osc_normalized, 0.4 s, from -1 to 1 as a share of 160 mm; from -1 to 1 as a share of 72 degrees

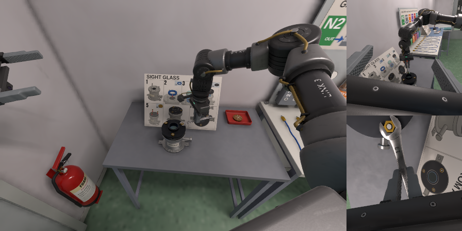R 568 -308 139, 1 0 -100, 100 -4 1, 12. L 554 180 476, 0 -100 4, -94 -1 -34, 110. Base. Camera 128 -28 639, 69 -25 -68, -34 -94 0

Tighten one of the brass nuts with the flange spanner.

[-0.135, 0.026, 0.004, -0.004, 0.001, -0.234, 1.00, 0.000, 0.000, 0.000, 0.000, 0.000, 0.000, -1.00, 0.000, 0.000, 0.000]
